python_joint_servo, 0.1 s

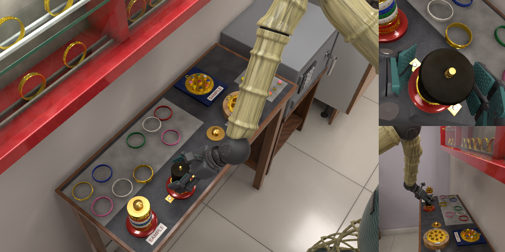R joints 123 17 39 122 40 46 118, 727 11 73, 67 16 -73, 24 -97 1, 80. Torso joints 595. Base. Camera 479 608 1193, 20 -56 -80, -94 -34 0
arm.servo_j([2.151, 0.291, 0.687, 2.132, 0.698, 0.811, 2.065])
arm.gripper.move(0.080)
torso.move(0.595)
base.move(0.000, 0.000, 0.000)

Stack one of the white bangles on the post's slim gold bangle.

arm.servo_j([2.211, 0.293, 0.691, 2.119, 0.764, 0.759, 2.008])
